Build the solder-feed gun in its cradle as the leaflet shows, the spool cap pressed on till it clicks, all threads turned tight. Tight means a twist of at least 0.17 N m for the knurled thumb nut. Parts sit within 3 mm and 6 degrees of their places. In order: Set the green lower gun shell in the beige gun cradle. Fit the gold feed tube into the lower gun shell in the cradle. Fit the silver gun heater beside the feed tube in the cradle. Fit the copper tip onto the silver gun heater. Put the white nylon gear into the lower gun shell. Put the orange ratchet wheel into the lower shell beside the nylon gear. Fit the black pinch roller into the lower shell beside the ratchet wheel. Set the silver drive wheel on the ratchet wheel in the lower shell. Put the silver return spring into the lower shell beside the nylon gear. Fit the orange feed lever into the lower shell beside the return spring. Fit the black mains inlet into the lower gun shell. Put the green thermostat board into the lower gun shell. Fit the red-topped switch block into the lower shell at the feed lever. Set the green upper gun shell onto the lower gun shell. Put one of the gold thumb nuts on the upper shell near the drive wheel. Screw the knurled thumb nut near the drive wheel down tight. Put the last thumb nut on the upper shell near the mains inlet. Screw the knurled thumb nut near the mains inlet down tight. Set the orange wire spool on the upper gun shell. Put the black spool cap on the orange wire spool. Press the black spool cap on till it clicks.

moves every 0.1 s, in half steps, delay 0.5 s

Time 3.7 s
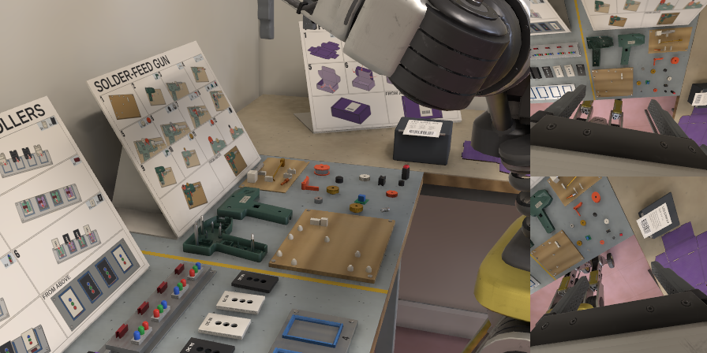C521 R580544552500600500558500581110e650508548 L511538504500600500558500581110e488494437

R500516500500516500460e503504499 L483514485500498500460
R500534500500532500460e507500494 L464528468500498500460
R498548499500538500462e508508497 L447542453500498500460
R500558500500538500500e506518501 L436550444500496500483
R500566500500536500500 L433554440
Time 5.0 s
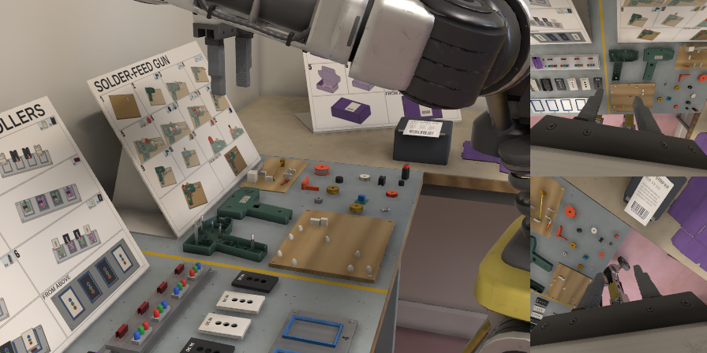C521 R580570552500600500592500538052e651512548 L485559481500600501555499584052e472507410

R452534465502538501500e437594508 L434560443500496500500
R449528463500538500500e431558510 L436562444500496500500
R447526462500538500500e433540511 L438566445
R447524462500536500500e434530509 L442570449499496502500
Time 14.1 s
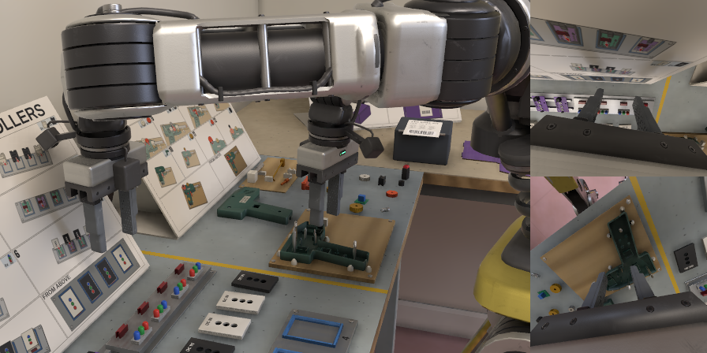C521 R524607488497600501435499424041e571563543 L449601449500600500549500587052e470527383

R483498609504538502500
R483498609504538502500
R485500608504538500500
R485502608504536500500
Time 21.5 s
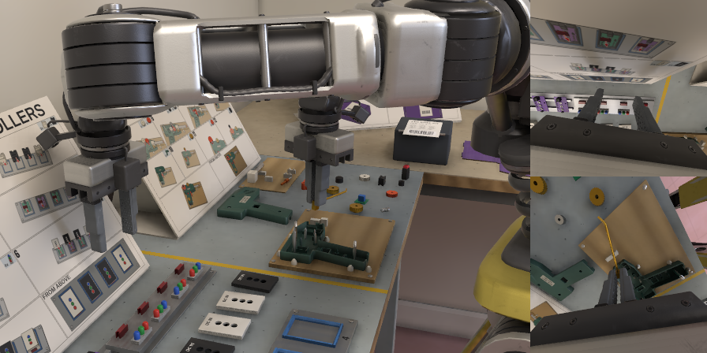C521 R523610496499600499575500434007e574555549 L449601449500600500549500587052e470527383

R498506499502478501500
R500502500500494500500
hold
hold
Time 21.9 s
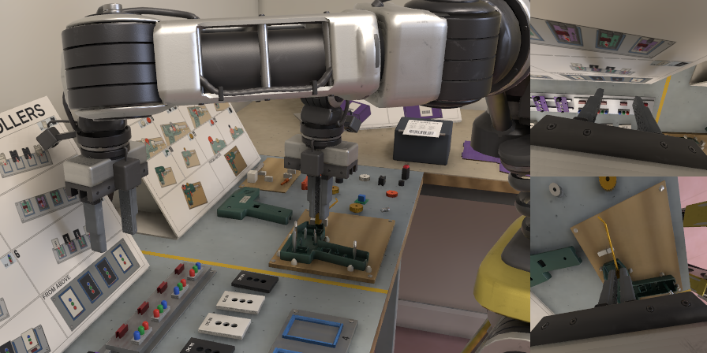C521 R524614493500600499591500458007e572556547 L449601449500600500549500587052e470527383

hold
hold
R499502502
R499510502
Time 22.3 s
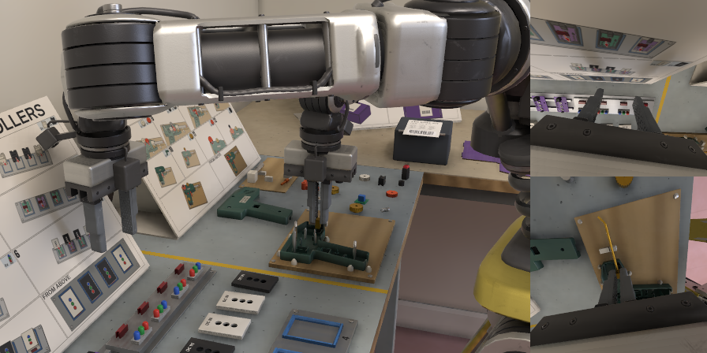C521 R524615493500600500595500467007e572556547 L449601449500600500549500587052e470527383

R500516500
R500512500
R500504500
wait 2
R500500500500500500510
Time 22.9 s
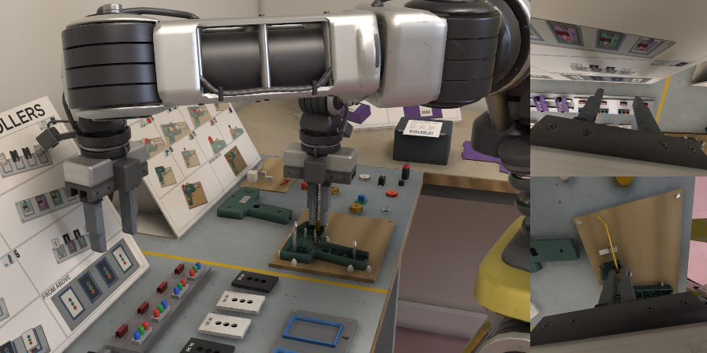C521 R524617493500600500594500467007e572557547 L449601449500600500549500587052e470527383

R500500500500500500504
hold
hold
hold
hold
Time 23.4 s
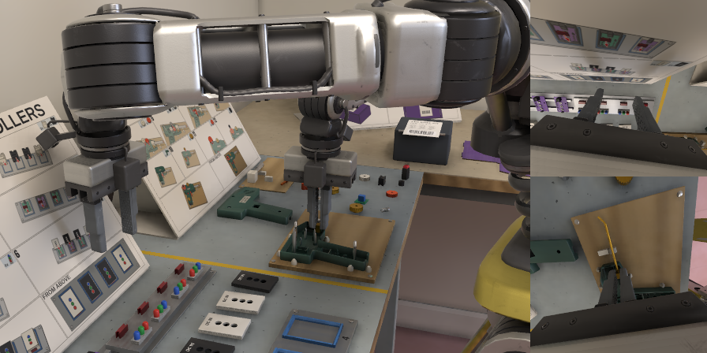C521 R524617493500600500594500467007e572557546 L449601449500600500549500587052e470527383

hold
R499472502
R496446509
R482444543500498500500
R467456575500498500519
R459470593500498500500
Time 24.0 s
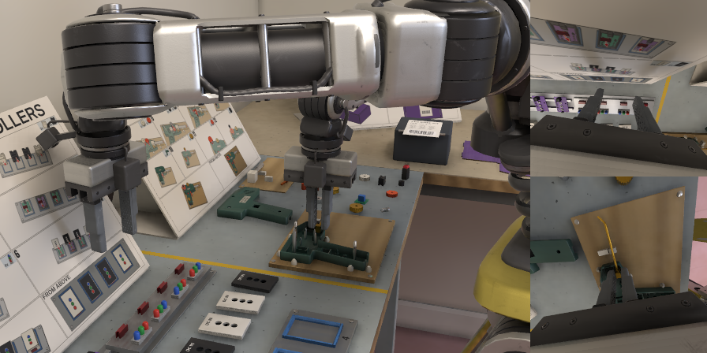C521 R524617493500600500594500467011e572557546 L449601449500600500549500587052e470527383

R457482597
R456490599500498500500
R455494601
R455500601500498500500
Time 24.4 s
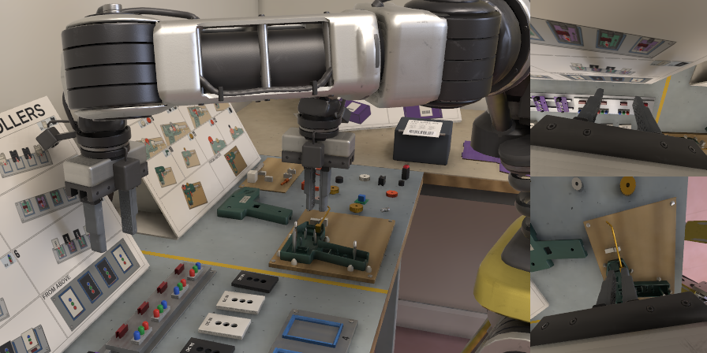C521 R521607499500600500595500468011e573550550 L449601449500600500549500587052e470527383

R456502599502496501500
R456508599
R454514598
R456524594500498500500
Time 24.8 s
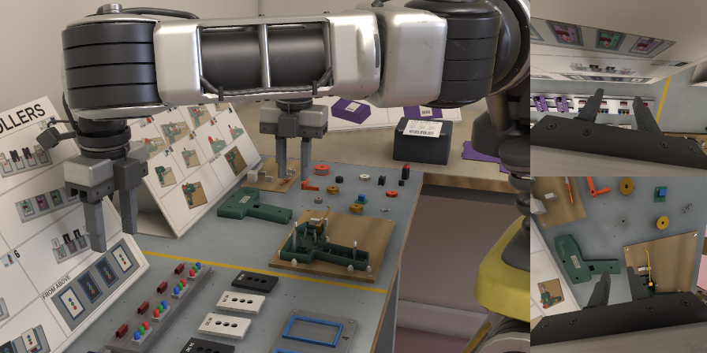C521 R512604521500600500595500469030e576545553 L449601449500600500549500587052e470527383

R461532583
R476542553502498501500
R490544522
R497530505
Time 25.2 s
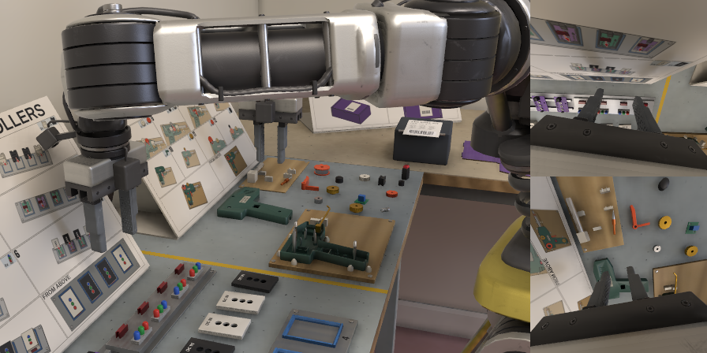C521 R502605543500600500596500471030e572544552 L449601449500600500549500587052e470527383

hold
hold
hold
hold
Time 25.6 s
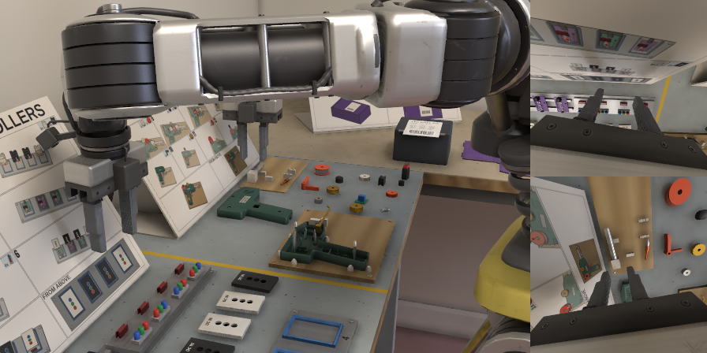C521 R495612558500600499596499472030e565546547 L449601449500600500549500587052e470527383

R500508500504498500500
R502514501507498499500
R500516500
R499512502
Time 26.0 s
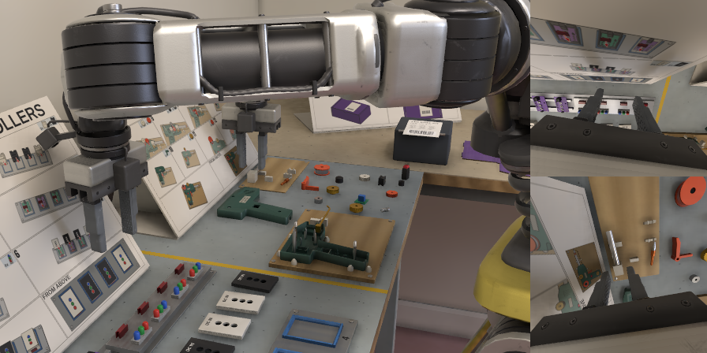C521 R495615558500600500596500472030e565547546 L449601449500600500549500587052e470527383

R500508500
R501504498
hold
hold
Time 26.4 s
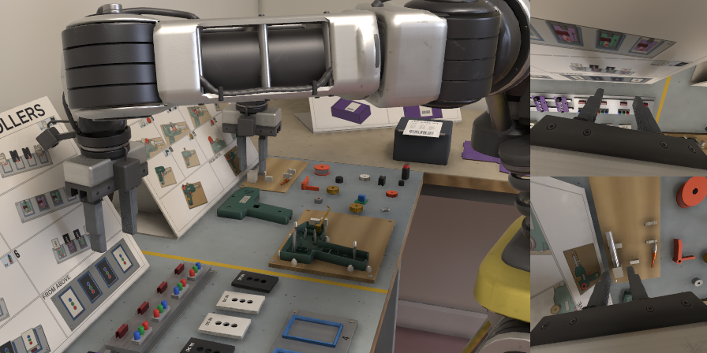C521 R495617558500600503596500473030e565547546 L449601449500600500549500587052e470527383

R500500500500498500479
hold
hold
hold
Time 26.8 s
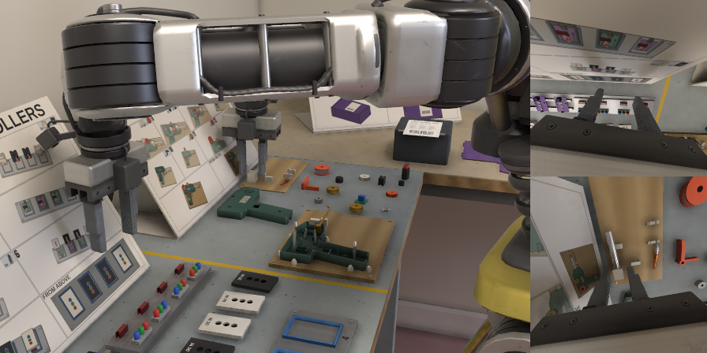C521 R495618558500600503596500473030e565548545 L449601449500600500549500587052e470527383

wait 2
R501476498500502500504
R504452491
R517448459
R530458426498502499500
R536470409
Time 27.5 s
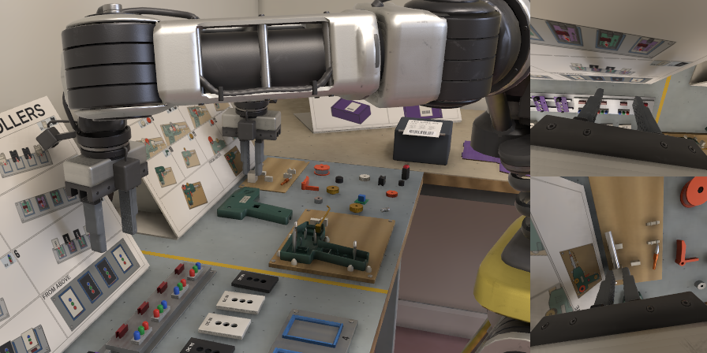C521 R495618558500600503597500474015e565548546 L449601449500600500549500587052e470527383

R538480405498502499500
R539488401498502499500
R539494401498504499500
R539498401
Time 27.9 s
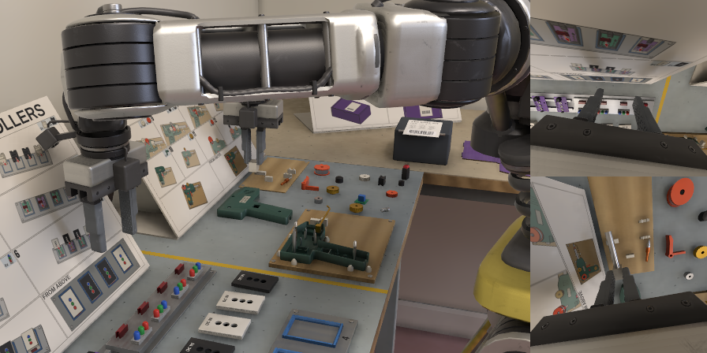C521 R498609552500600503596501473015e570544550 L449601449500600500549500587052e470527383

R539500401496502498500
R539502401496502500500
R538506403497502501500
R537514407498504499500
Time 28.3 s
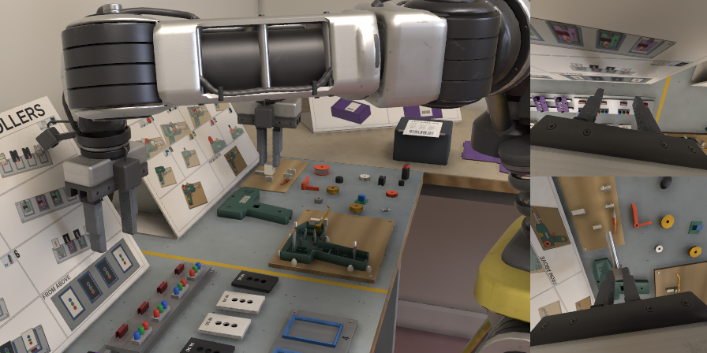C521 R506605531500600503596501471015e574545553 L449601449500600500549500587052e470527383

R532522416
R521534446
R508538477
R502526496
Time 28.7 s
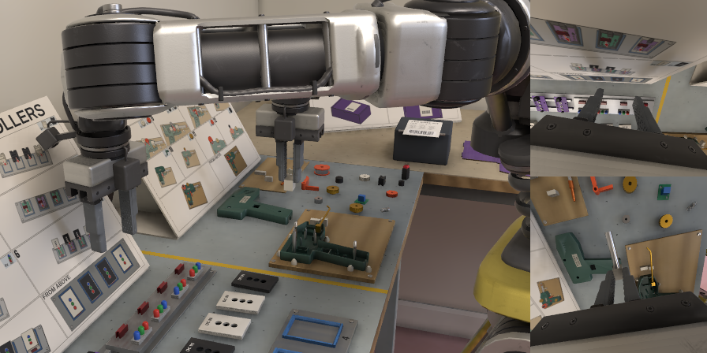C521 R515605509500600501595500469015e573548551 L449601449500600500549500587052e470527383

R498508499499500502500
hold
hold
hold
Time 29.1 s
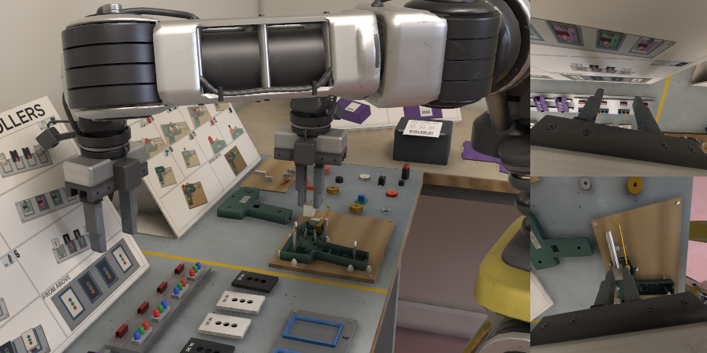C521 R521611494501600501595500468015e570554547 L449601449500600500549500587052e470527383

R501502503
R501504503501502498500
R499508502
R500512500
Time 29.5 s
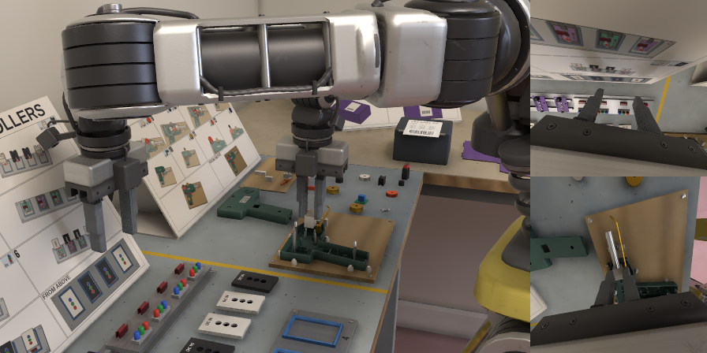C521 R521613494500600500595500468015e570554547 L449601449500600500549500587052e470527383

R500512500
R500510500
hold
hold
R500502500499500502510
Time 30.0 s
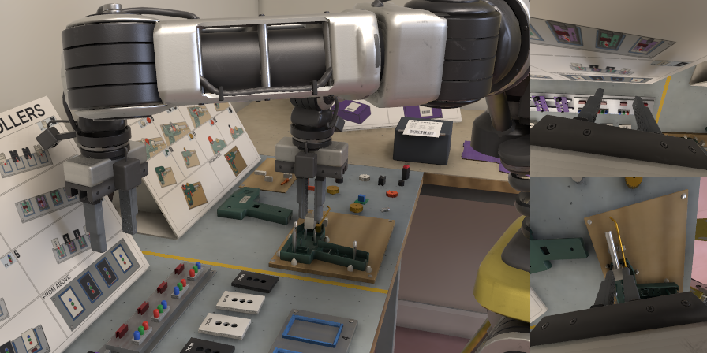C521 R520615495501600500594500467015e570555546 L449601449500600500549500587052e470527383

R500502500499500502504
hold
hold
hold
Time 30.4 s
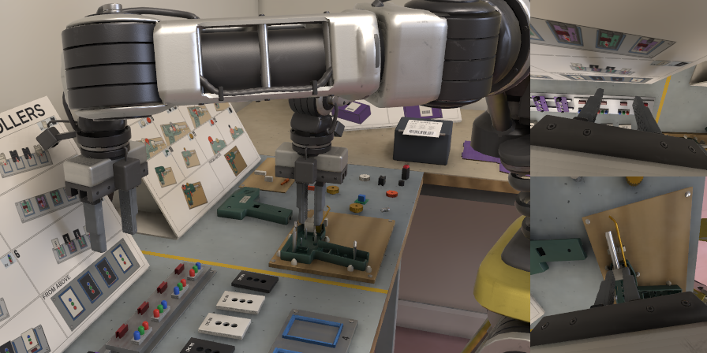C521 R521616494501600501594500467015e570555546 L449601449500600500549500587052e470527383

hold
R500476500
R499456506503500499500
R495454540511504496500
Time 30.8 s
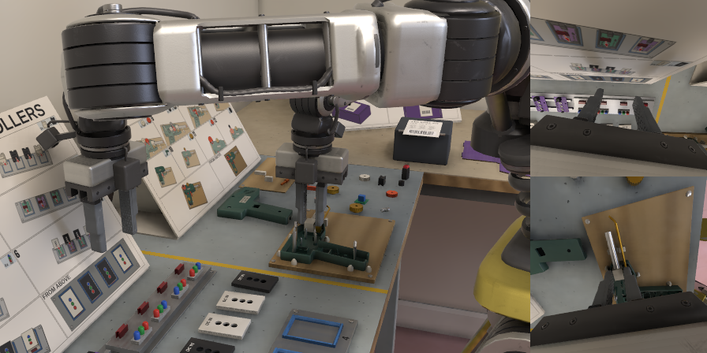C521 R521616495500600500594500467019e570555546 L449601449500600500549500587052e470527383

R491464575517506492495
R489476594519506491500
R489486601519506491500
R490494601519506491500
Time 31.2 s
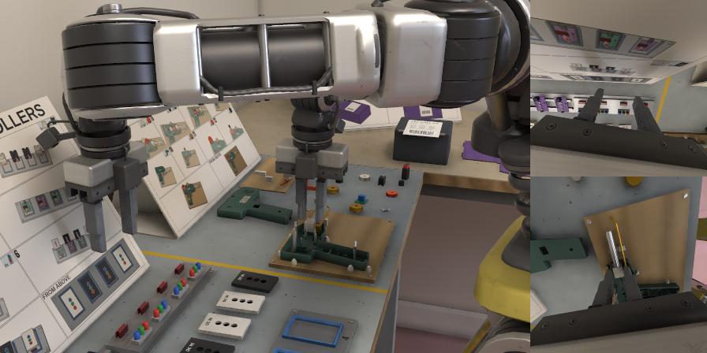C521 R521611495500600501594500467019e570553547 L449601449500600500549500587052e470527383

R490498603521506492500
R489502601521506492500
R489504601521506492500
R489508601519506491500
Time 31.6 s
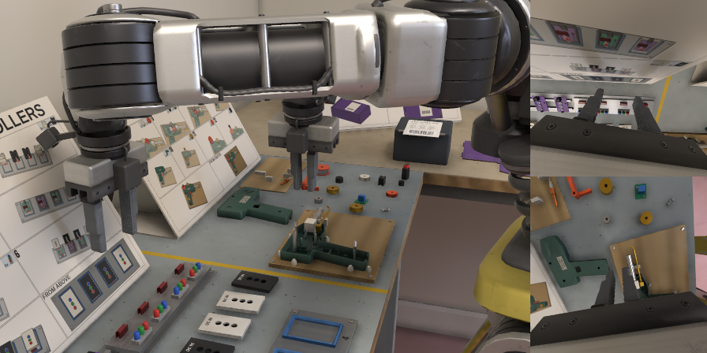C521 R518606514506599514593500462014e571546551 L449601449500600500549500587052e470527383

R489514599519506491500
R491526591519506491500
R493536576519506491500
R495542544514504493500
